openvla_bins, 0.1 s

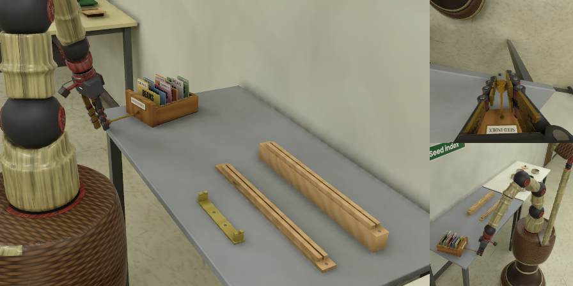R -365 -66 1647, 15 76 63, -70 -37 62, 21. Base. Camera 775, 4 -88 -48

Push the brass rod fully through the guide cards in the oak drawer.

130 127 129 128 128 128 0 128 128 128
